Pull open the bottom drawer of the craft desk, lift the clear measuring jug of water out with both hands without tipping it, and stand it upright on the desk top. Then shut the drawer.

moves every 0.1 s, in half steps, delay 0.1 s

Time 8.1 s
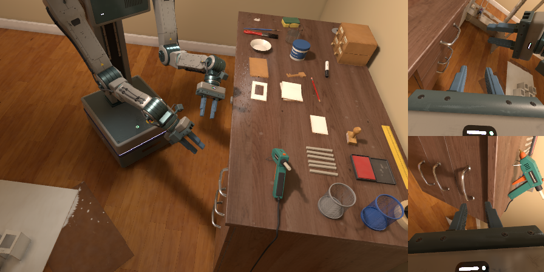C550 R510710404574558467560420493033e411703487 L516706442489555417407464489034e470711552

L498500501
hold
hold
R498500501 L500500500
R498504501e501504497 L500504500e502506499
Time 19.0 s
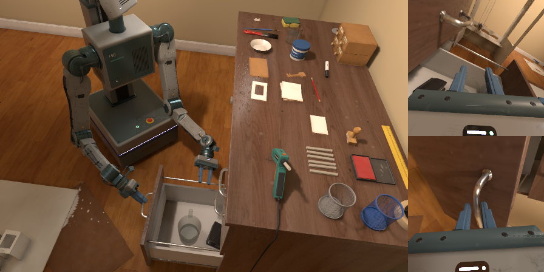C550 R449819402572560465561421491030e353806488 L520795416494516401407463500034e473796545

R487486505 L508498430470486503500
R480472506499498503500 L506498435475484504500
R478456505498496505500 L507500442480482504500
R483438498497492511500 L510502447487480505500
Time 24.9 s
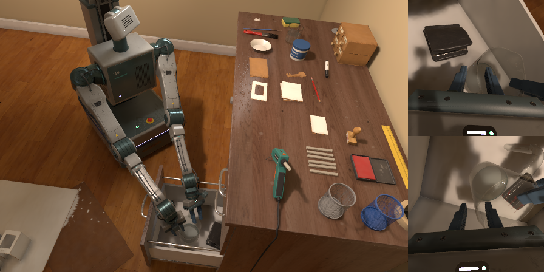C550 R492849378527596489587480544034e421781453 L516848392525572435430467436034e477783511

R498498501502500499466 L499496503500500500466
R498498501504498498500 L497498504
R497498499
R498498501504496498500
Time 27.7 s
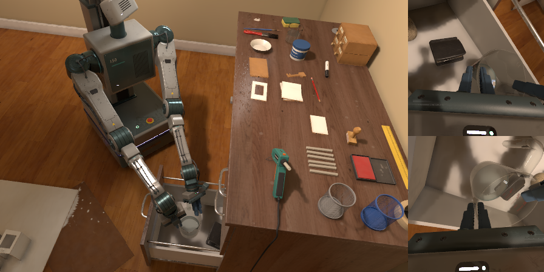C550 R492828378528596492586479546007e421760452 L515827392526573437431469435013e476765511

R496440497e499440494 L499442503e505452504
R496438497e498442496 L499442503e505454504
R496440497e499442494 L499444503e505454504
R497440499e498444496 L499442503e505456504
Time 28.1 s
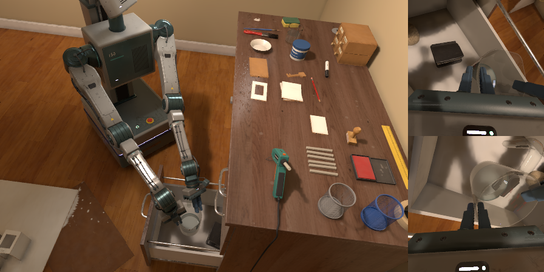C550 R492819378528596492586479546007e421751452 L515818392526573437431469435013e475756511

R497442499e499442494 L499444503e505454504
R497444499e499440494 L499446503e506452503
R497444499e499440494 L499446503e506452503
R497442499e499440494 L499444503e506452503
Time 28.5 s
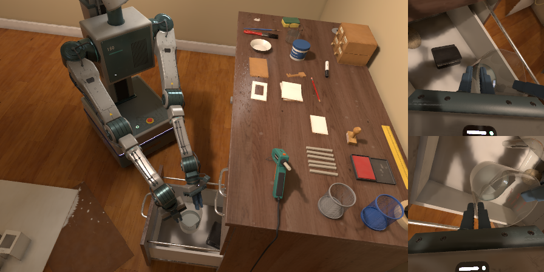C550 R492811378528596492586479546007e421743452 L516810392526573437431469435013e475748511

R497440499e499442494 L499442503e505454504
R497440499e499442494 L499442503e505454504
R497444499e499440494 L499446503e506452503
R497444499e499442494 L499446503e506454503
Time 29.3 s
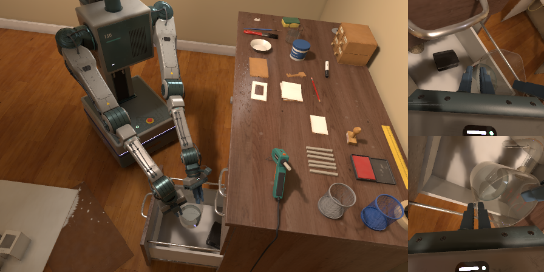C550 R493795378528596492586479546007e421727452 L516793392526573437431469435013e476732511

R496442500e499444494 L499446503e505456504
R497444499e499442494 L500446504e505456504
R497444499e499440494 L500446504e506454503
R497444499e501438493 L500446504e505452502
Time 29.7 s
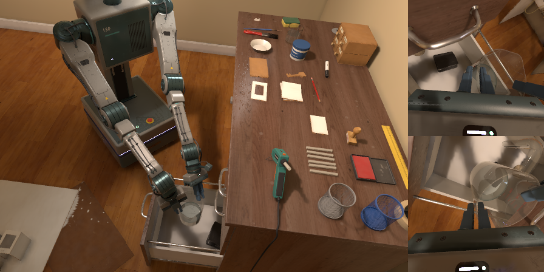C550 R493787378528596492586479546007e421719452 L516786392526573437431469435013e476724511

R496440497e499440494 L499442503e504454503
R495442498e499442494 L499444503e505454502
R495442498e499444494 L497444504e505456504
R496444500e499440494 L498446505e506454503
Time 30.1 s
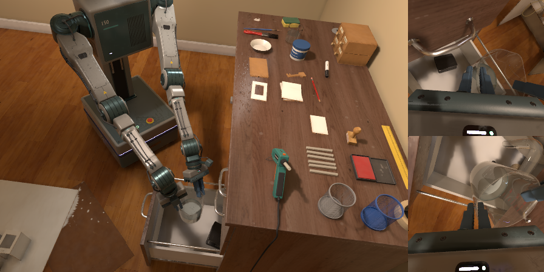C550 R493779378528596492586479546007e421711452 L516777392526573437431469435013e476716511

R497442499e499436494 L500444504e506450503
R497440499e501436493 L500442504e506450503
R497438499e499440494 L499440503e505452504
R496440500e499442494 L497442504e504454503
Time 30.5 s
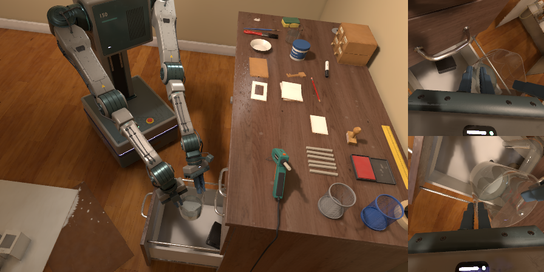C550 R493771378528596492586479546007e421703452 L516769392526573437431469435013e476708511

R496440500e499440494 L497444504e504454503
R496442500e499440494 L498444505e505452502
R496442500e501436493 L500444504e505450502
R497442499e501436493 L500444504e505450502
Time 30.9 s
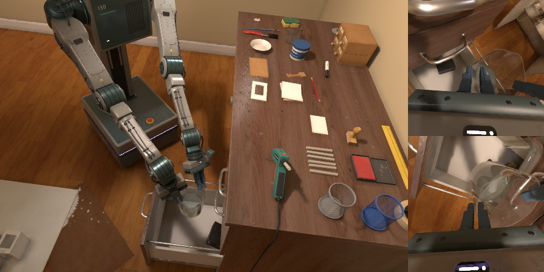C550 R492762378528596492586479546007e421695452 L516761392526573437431469435013e475700512

R497442499e501438493 L500444504e505452502
R496444500e501438493 L499446503e507452501
R496450500e501436493 L498452505e509448500
R496458500e503432489 L498460505e512444498
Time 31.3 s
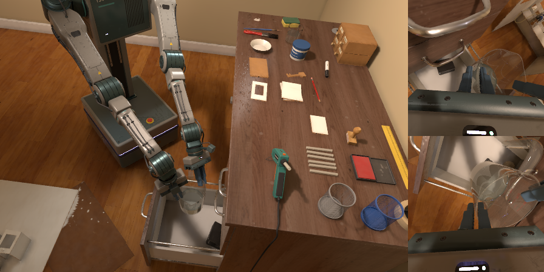C550 R493754378528596492586479546007e421686452 L516753392526573437431469435013e475691511

R496466500e502444490 L498468505e511456499
Re502462492 Le509474500
R496484500
hold
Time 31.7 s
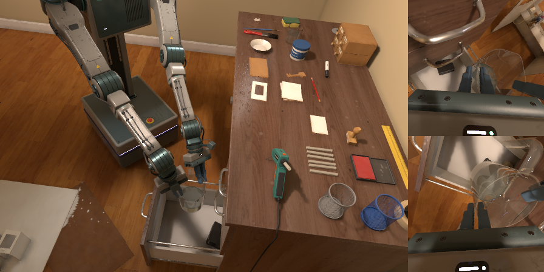C550 R493751378528596492586478546007e421679451 L516749392526573437431469435013e476684511

hold
hold
R495492503 L499496507
R495498507501504497500 L500500509496506502500
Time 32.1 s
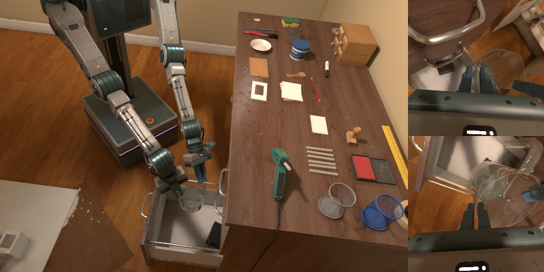C550 R493751378528596492586479546007e421678451 L516749392526573437431469435013e476683511

R495504512501508497500 L501506511496510502500
R495504516501510497500 L503508514496512502500
R496498518501512497500 L503502514496514502500
R497488520501514497500 L506492515496516502500
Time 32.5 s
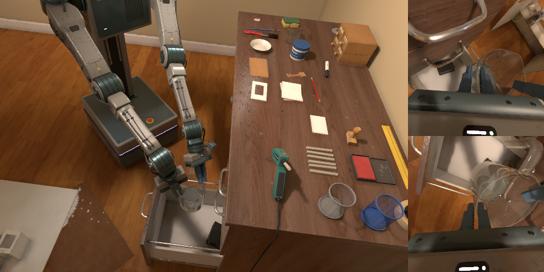C550 R492753380527596491588479543007e420683453 L516751393524573436429469437013e477685512

R498474522501514497500 L508476514496516502500
R500460521501516497500 L508462514497518504500
R500444518500516496500 L508446511497518504500
R503428514500514496500 L511428508497518504500
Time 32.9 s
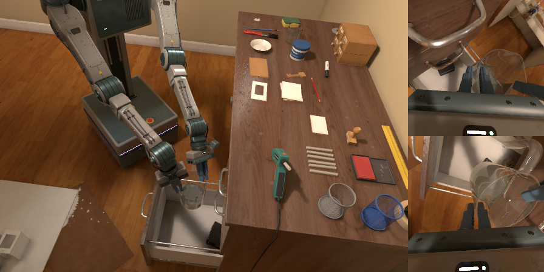C550 R492750383526596489591479536007e419691458 L517749395519573435424469443012e476690515

R506408511500512496500 L512408505496516502500
R507392505501510497500 L512392505496514502500
R508380502501508497500 L513380502
R508374502501506497500 L511374503495508503500
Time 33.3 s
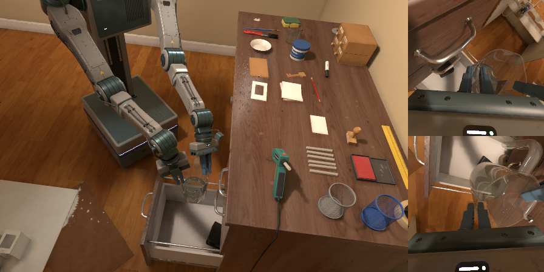C550 R494736385526596487593479530007e420693460 L519735395514574434420469448012e476692516

R509372504500506496500 L512372505495508503500
R510370506 L512370510
R512370510500504496500 L514370513497508504500
R512370514 L515370519
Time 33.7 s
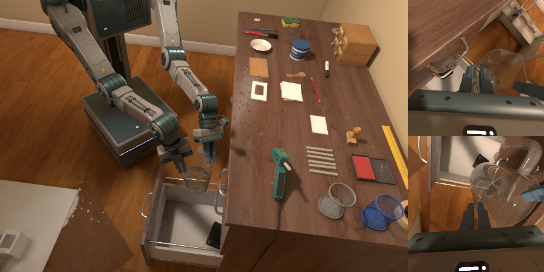C550 R495716386526596487594479527007e423688459 L521715395513573433419469450012e477689515

R516374521501504497500 L518374525
R517378527 L520378533
R522384536 L524382541
R525390543 L529388550
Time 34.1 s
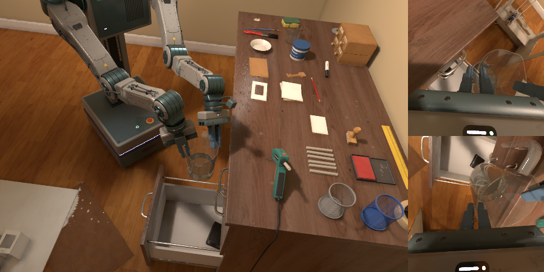C550 R498697390525596486594479526007e427681458 L524696399512574433419469451012e480685513

R534398552500500496500 L536396558496502502500
R540408558500498496500 L540408567496500502500
R550420564500496496500 L549422576496498502500
R558432566501494497500 L558432578496496502500
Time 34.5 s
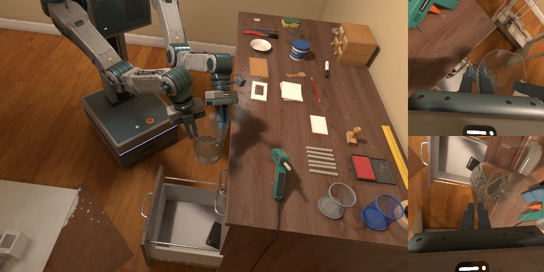C550 R504681398525596486594479527007e433674461 L530680408513573433419469450012e484684513

R568444568501492497500 L567446582496494502500
R577456568501490497500 L576456582496494502500
R584468564500490496500 L582466581496492502500
R589476561500488496500 L586474576496492502500
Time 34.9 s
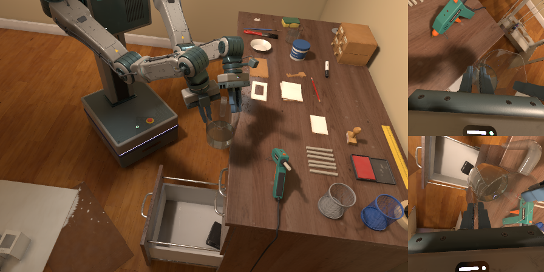C550 R516674410526596488592479532007e441667466 L541672420516573434422468447012e491686517

R590484558503490496500 L587482574497490504500
R590488554503490496500 L587490569497492504500
R583496549503492496500 L581496563498494501500
R575502544500492496500 L573502556498496501500
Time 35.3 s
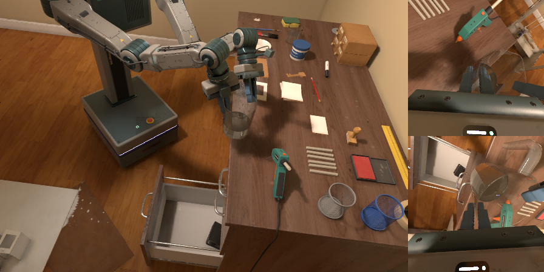C550 R532672420526596490590479538007e448657472 L556671432520573435425468442012e502687523

R563508537 L562508548498496501500
R551512532 L551512541
R538514525 L538514534
R526514520502500495500 L528516528
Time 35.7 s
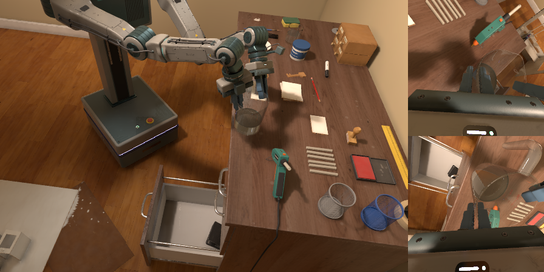C550 R543675426527596490589480541007e451646475 L567674439522573436427468439012e509688530

R514512513 L518514520496502502500
R506512508 L508512514
R499508503 L502508508
R497504499 L498504505
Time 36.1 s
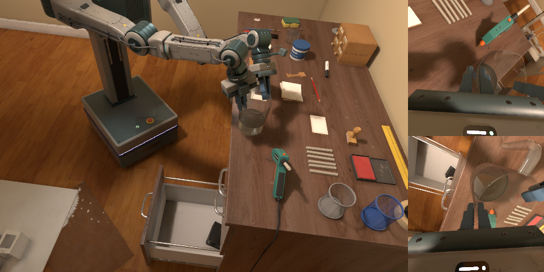C550 R547678429527596490589479542007e453642477 L571677442523573436428468439012e512690533

R495498498
L496496505
hold
hold
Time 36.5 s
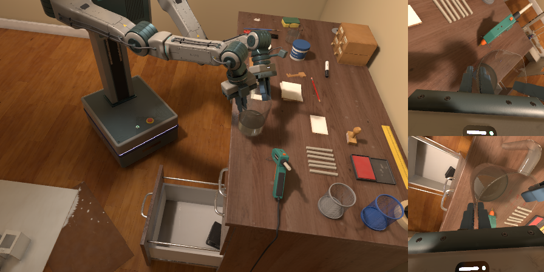C550 R547680429527596490589479542007e453643477 L571678442523573436428468439011e511691534

hold
R495492498
R495496498 L496494505
R495500498 L496498505
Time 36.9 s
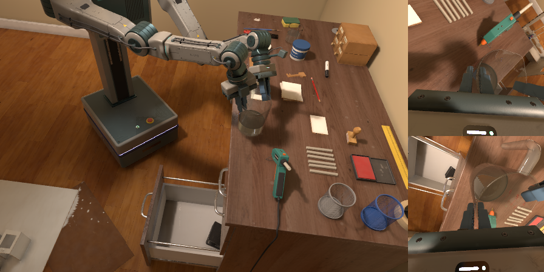C550 R547680429527596490589479542007e453643477 L571679442523573436428468439011e511691534

R495502498 L495502503
R494504497 L496502502
R494504497 L496504502
R495504498 L495504503
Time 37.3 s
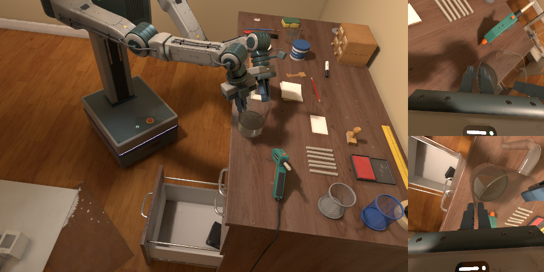C550 R547681429527596490589479541007e453644477 L571680442523573436428468439011e511692534

R495506498 L496504505
R495504498 L496504505
R495506498 L496504505
R495496498502500499500 L496496502498502501500
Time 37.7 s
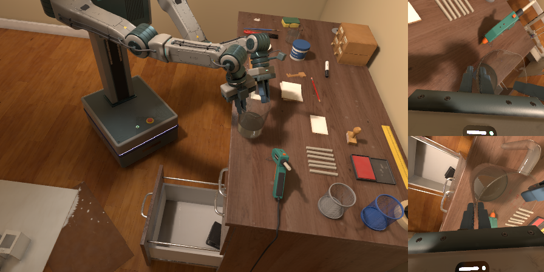C550 R547682429527596490588479542007e453645477 L571681442523573435428468439011e511693535

R495496498
hold
hold
hold
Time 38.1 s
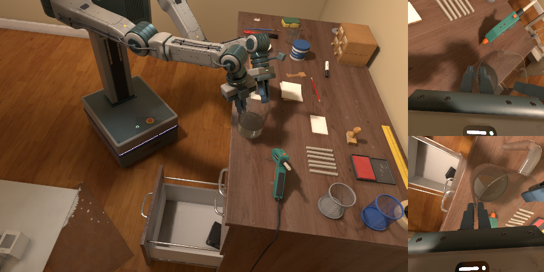C550 R547682429526596490589480542007e453643477 L571681442523573436428469438011e510693534

hold
R495496503500500500500 L498496501500500500500
hold
hold
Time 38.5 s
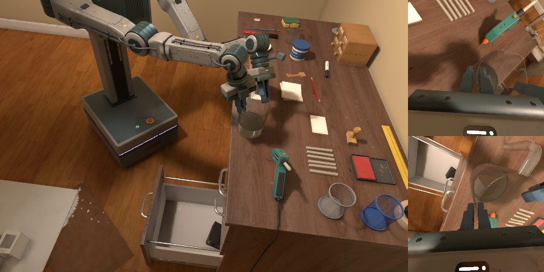C550 R547682429526596490589481542007e453643477 L571681442524574437428470437010e510693534

L496496500
hold
R495498503500500500500 L498496501500500500500
hold
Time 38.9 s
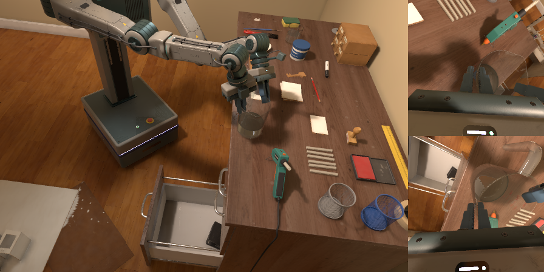C550 R547682429525596489589482542007e453642477 L571681442525574437428471437010e510693534

hold
R494498501
hold
R494498501503500496523 L497496499496500502521
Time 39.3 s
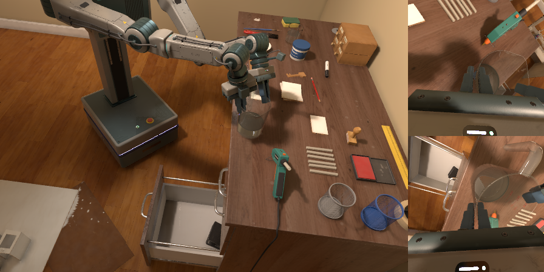C550 R547682429524596488589483541006e453640478 L571681442526574438428472436009e510693533

hold
hold
hold
hold
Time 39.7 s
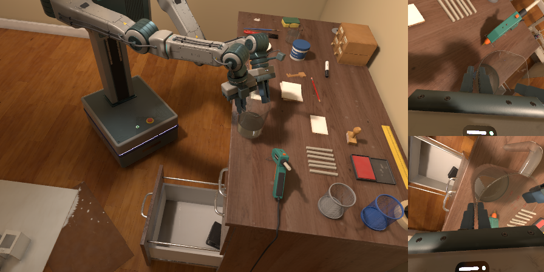C550 R546682429524596488589483541009e453641478 L571681442526574438428472436010e510693533

R496498502501498497500
R495496503
hold
hold
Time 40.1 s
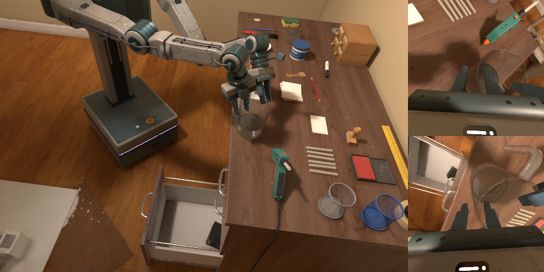C550 R547682429525596489589481542029e453642477 L571681442525573437428470437030e510693534

hold
hold
hold
L496498500
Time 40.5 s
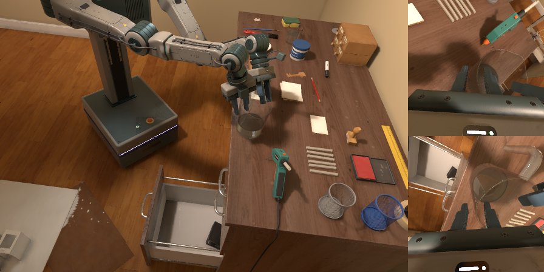C550 R547682429525596489589481542029e453642477 L571681442525573437428470437030e510693534

hold
L495498498
hold
hold
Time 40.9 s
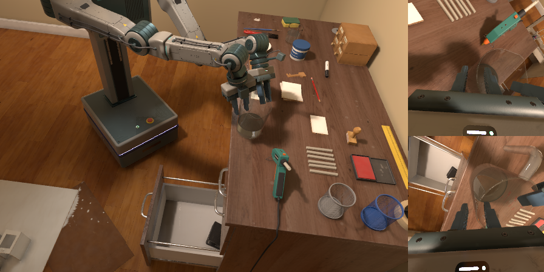C550 R547682429525596489589481542029e453642477 L571682442525573437428470437030e510693534

hold
R495498503
R495504503 L498502501
R494512501e499502498 L498512501e502510499
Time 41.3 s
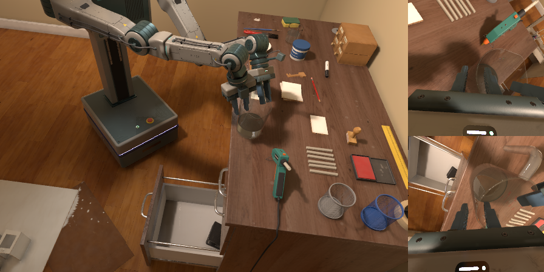C550 R547682429525596489589481542029e453642477 L571682442525573437428470437030e510693534

R494524501e499514498 L498524501e502522499
R494534501e499528498 L498534501e503534496
R495544503e499538498 L497544499e501542497
R495552503e499548498 L498552501e500548500
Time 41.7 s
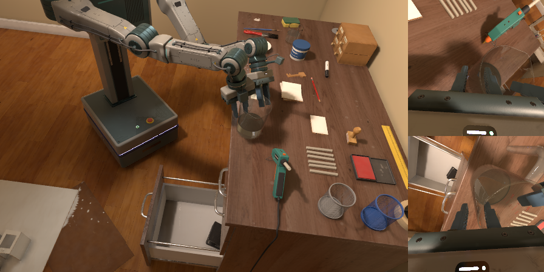C550 R547687429525596489589481542029e453645477 L571686442525573437428470437031e510696534

R495556503e499550498 L498564501e498554501
R496558500e499550498 L500568500e499556503
R496558497e498548496 L502570499e498556501
R497556495e498548496 L504566498e499556503
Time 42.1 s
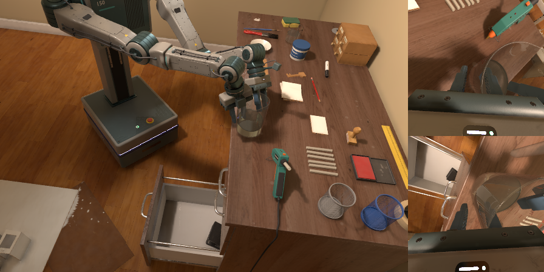C550 R546695430525596489589481542030e453654478 L570693442525574437429470437032e510704534

R495564496e498550496 L505574497e498560505
R499580494e498552496 L511588494e497564506
R502594492e498552496 L516600492e493570508
R506610490e498554496 L521614489e492576511
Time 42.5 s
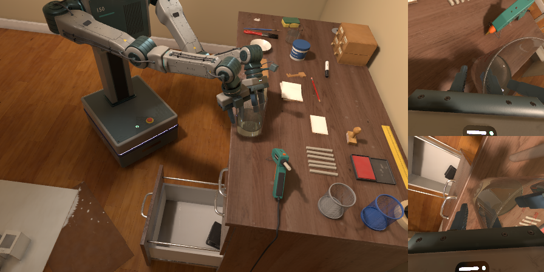C550 R545696431529595486588480543030e453661478 L567694443524573437429469437033e511710532

R508628489e498558496 L526632486503500496507e490584515
R521530484503500505500e499498498 L523532483502500504510e503508494
R520532482505500504500 L524534485
R519532485 L523536488502500499500
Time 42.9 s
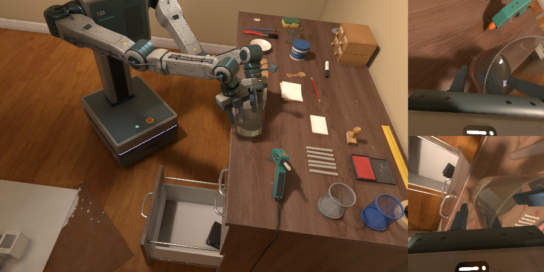C550 R545696430531594485588478543030e453665477 L566695444521575438430468437041e512711531

R518532491502498504500 L521534484499500498490
hold
R503536501500500504500 L510532493
L511534492
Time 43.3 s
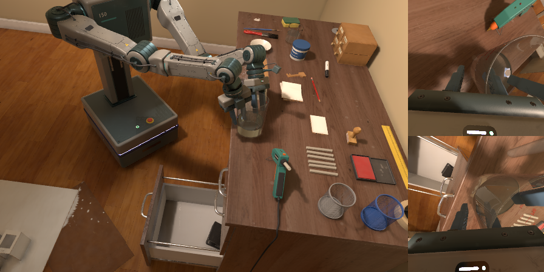C550 R547695429531594486587478543030e453664477 L568695443519576438430467436043e513710531

hold
hold
hold
R507536496
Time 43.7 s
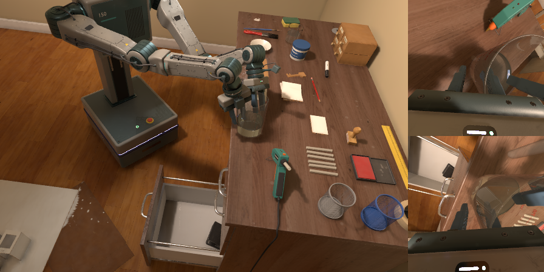C550 R547695430530594486587478543030e453664477 L567695443519576438430467437037e513710531

L512534493500498496506
R507534496
L511532492
R507532496
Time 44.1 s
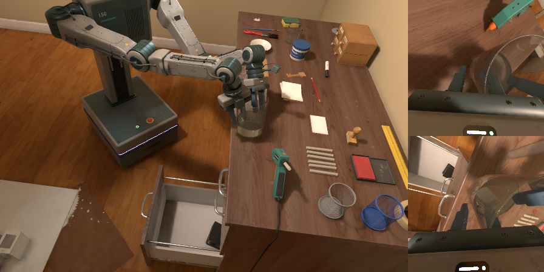C550 R547695430530594486587478543030e453664477 L567695443519576438430466437037e513710531

L511530492
R505530497e502512504 L512528493e491510505
R505528497 L512526493
R505526497 L512524493
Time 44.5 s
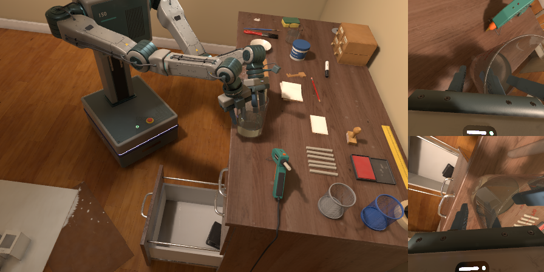C550 R547695430530594486587478543030e453664477 L568695443519576438430466437037e513710531

R505524497 L511522494
R505522497e501508502 L511520494e492506502
R504518498 L511518494e492504502
R504516498 L509516495e490502503
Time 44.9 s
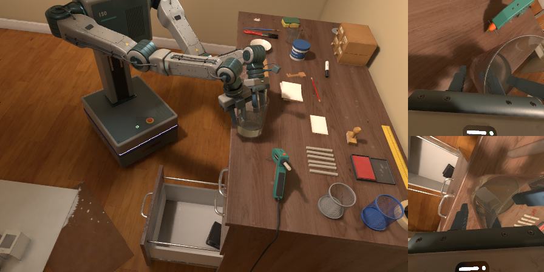C550 R547695429530595486588479543030e453663477 L568695443519576438429467438037e513710531

R502512499 L509514495
R502510499 L507510496
R502506499e501500502 L505508497e494498501
R502502499 L505504497
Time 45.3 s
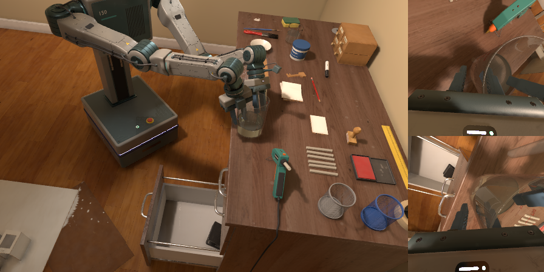C550 R547695429529595486588479543030e453662478 L569695442520576438429467437035e512709531

R500500500e500494500 L504500498e496494502
R498496501 L502498499e496494502
R498492501 L500494500e496492502
R498488501 L500490500e498490501
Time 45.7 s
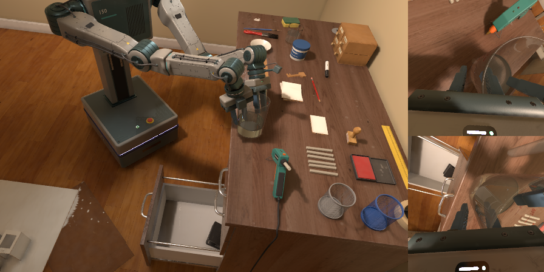C550 R548695429529595486588480543030e453661478 L569694442521576438430468437034e512708532

R496486502 L498488501e500488500
R495484503 L498484501499500498510e500488500
R495484503 L498484501e500486500
R495484503 L498484501500500500500e500486500
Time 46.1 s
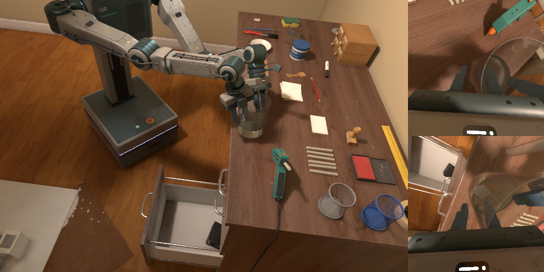C550 R548693429529595486588480543029e453660478 L569693442521576438430468437034e511706532

R496484502 L496484502e502484499
R496484500 L496484502500500500489e500486500
R494484501 L498482501e500484500
R494484501 L498482501e500484500
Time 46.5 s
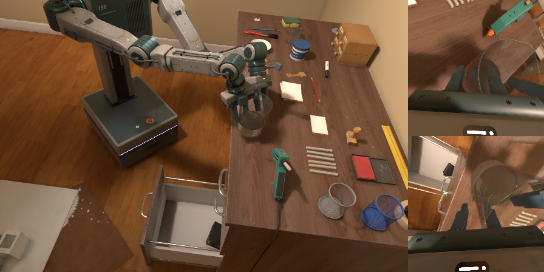C550 R548691429529595486588480543029e453657478 L569690442521576438430468437041e511703532

R495486503 L498484501e502484499
R496484502 L498484501e502486499
R495484503e499484498 L496484502e500486500
R495484503 L498482501e500484500
